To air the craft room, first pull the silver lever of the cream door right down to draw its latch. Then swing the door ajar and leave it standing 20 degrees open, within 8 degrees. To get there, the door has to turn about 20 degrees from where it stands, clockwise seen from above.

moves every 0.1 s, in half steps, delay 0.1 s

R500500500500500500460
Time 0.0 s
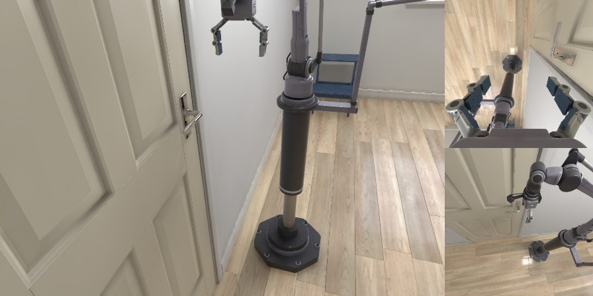C534 R510560453500600500405500531106

R498504499501500503460
R497510496501498507460
R496520496503496517470
R492530494503494524500
R488538492505494530500
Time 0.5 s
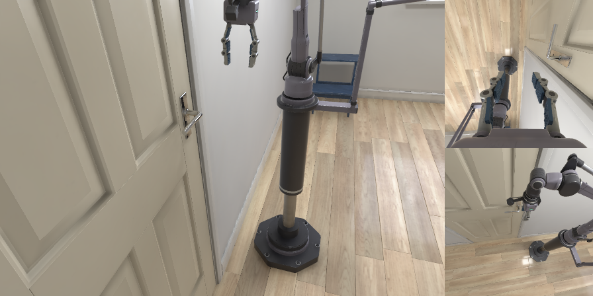C534 R510564452491600501405491529055

R488542489505494534500
R485542490505492534500
R483540489505492534500
R483540489505492534500
R483540489505492534500
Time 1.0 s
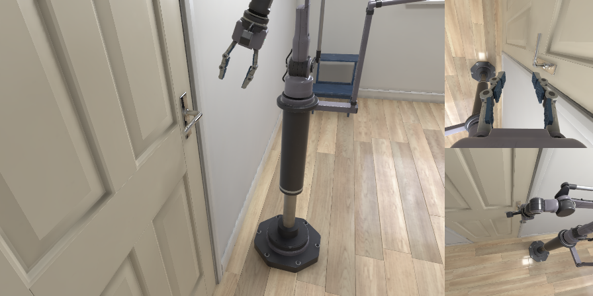C534 R505575450460592504411460522055

R482538491506492532500
R479538492506492532500
R478538491505492534500
R478538491503494533500
R478536491504494531500
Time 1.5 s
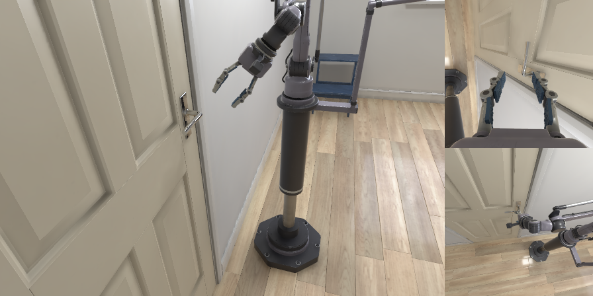C534 R500586447433574504427433513055

R475534492506492532500
R471534492505492534500
R471532492505492534500
R470530494506492532500
R467528494506494532500
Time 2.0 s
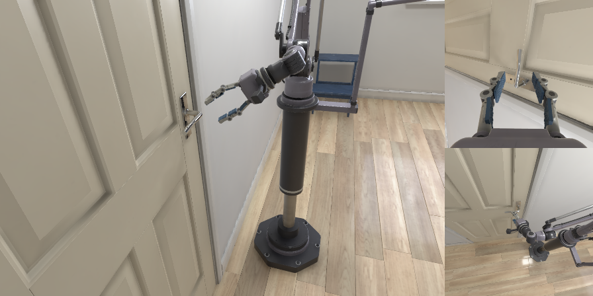C534 R492595445413549501451413505055

R460528495504494531500
R451530495504494527500
R450526497503496517500
R454522497
R461516498
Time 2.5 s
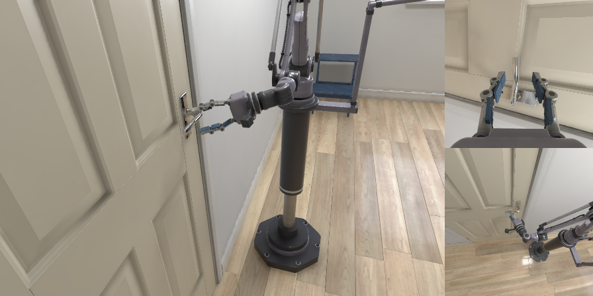C534 R480603443404527498473404500055

R465512498
R470510501
R478506500
R488504501
hold
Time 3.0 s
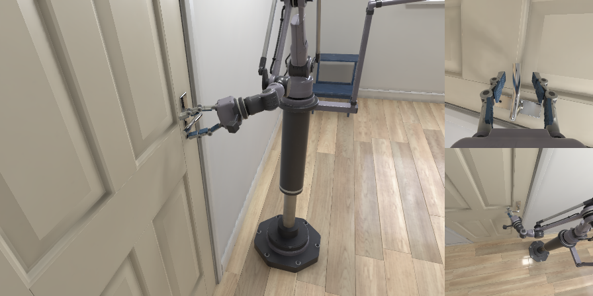C534 R472606443404527498473404500055

R500500500
hold
R500500500500500500460
R500502500500500500460
R501504498500500500460
R501504498500500500462
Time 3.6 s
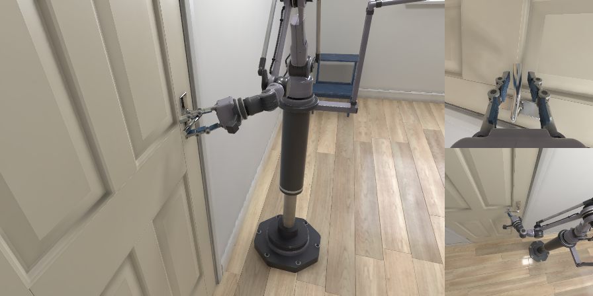C534 R471606443404527498473404500025

R500500500
R500502500504500500500
R500508500511500496500
R500516500519500494500
R501522503527500491500
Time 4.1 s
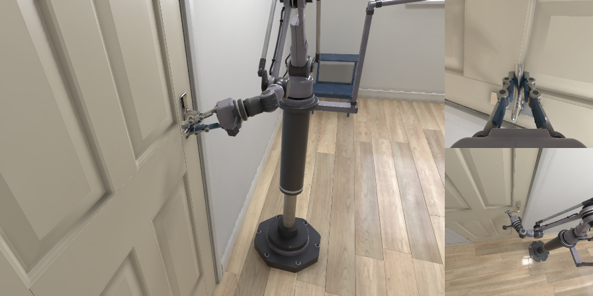C534 R472608443404529500471405494015

R503524504530500490500
R502526505532500489500
R503526508532500489500
R503524508532502489500
R504524511532502489500
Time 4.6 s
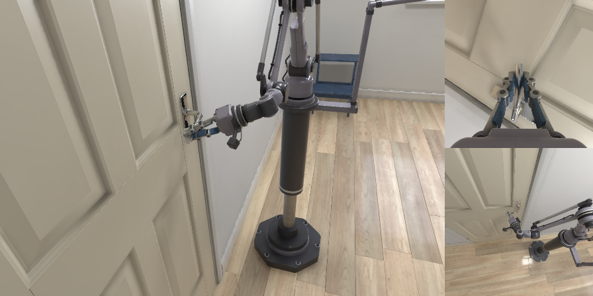C534 R472614444408537509462414466015

R503522513530500489500
R504520513530500489500
R504520513530502490500
R503514513522502491500
R502510510514502494500
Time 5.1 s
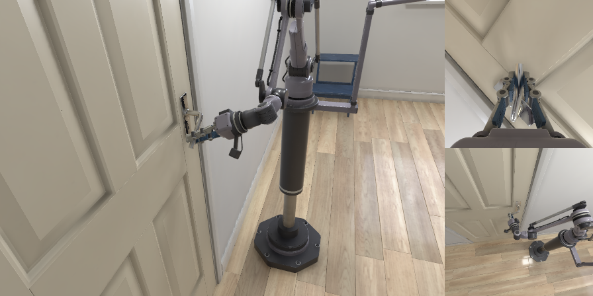C534 R473619447411541521455431444015

R501506507509500496500
hold
hold
R506502501503502499500
R514502498503504499500
R530502490501506498500
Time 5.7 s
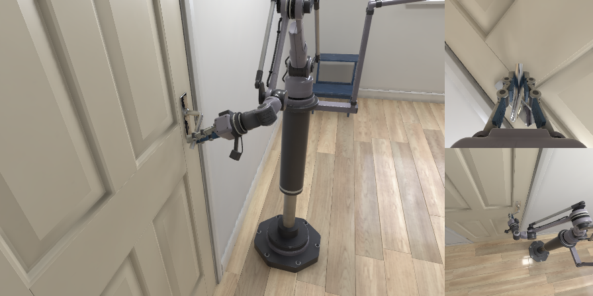C534 R474620448412541523454434441015

R545502482501510498500
R557500475501512498500
R564500472498512499500
R564498467496512500500
R561496464492512503500
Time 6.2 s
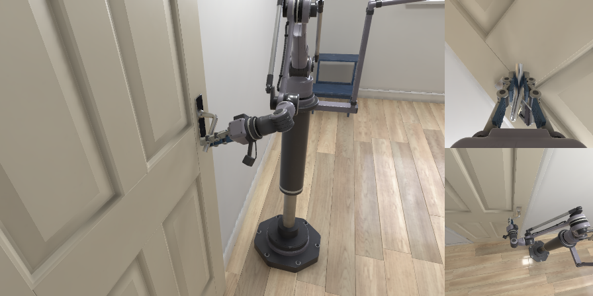C534 R486620442414542530449434445015

R554490460482512509500
R548484459473510513500
R540480460469508516500
R537478463469508518500
R533478465470508519500
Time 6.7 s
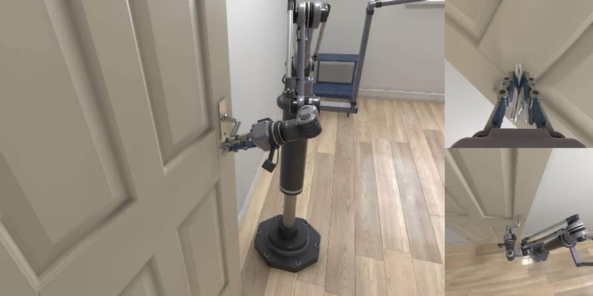C534 R500617431414540532450422463015

R532478467470508519500
R532476467469508520500
R532476467469506520500
R538476465471508521500
R541480463472508520500
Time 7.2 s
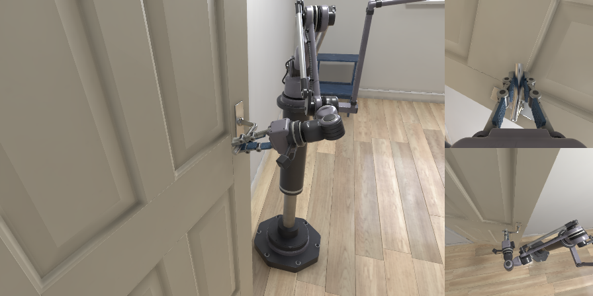C534 R508610422410533529463408491015

R540484464478508516500
R533490470486506511500
R523496480492506507500
R513498488
R504500496
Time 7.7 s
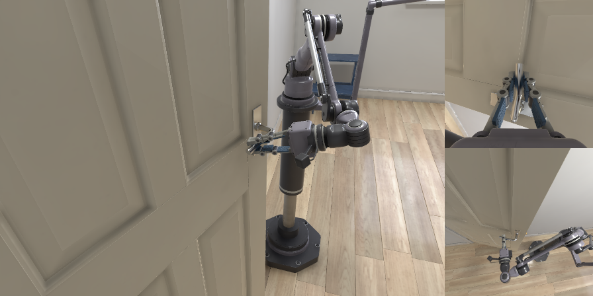C534 R518606413409528531473404507015

hold
hold
R501500498496500503540
R501500498496500503540
R500500500497500501540
R500500500499500502539
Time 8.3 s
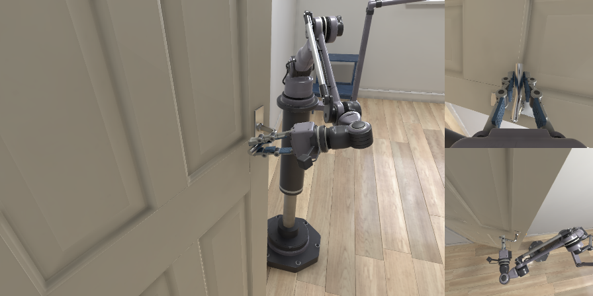C534 R518606413409527531474404508026

hold
R500500500500500500500
R505498498
R513496496500498500500
R530490489500496500500
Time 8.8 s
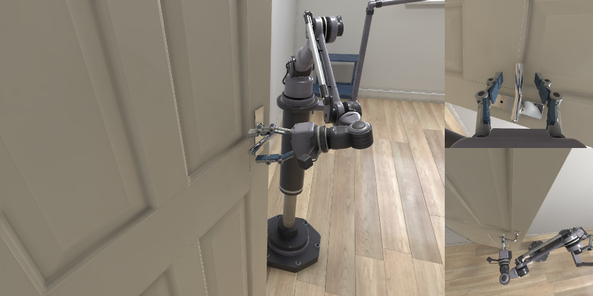C534 R519606413409527531474404509065

R547484483500494500500
R557480480500490500500
R564476476500490500500
R564474476500490500500
R560474479500490500500
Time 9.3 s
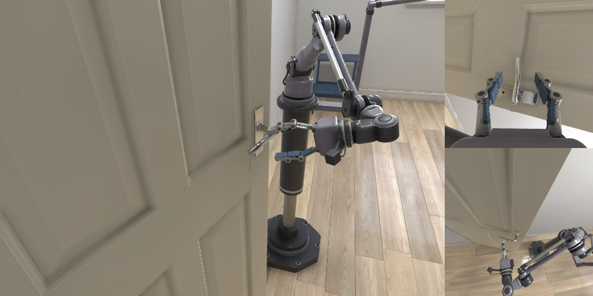C534 R532602408407527524474404507065

R549476482500492500500
R533484488500494500500
R517492493
R505496498
hold
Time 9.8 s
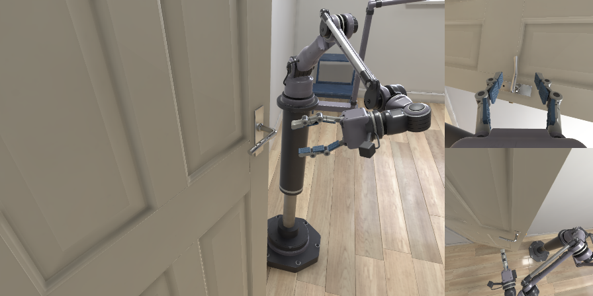C534 R543597404406528518473404505065

R500500500
hold
hold
hold
hold
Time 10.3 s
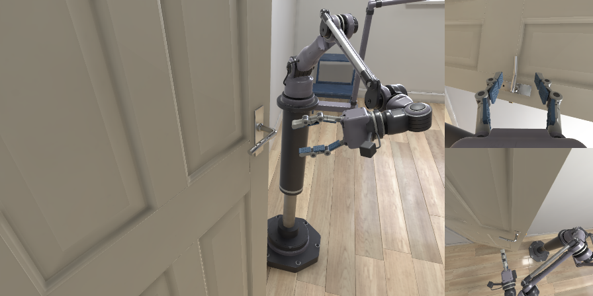C534 R543596404406527518473404505065

hold
hold
hold
hold
hold
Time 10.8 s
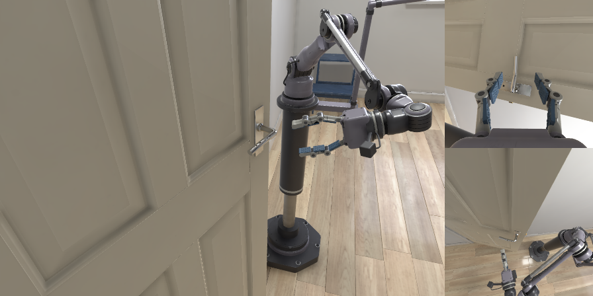C534 R543596404406527518473404505065

done
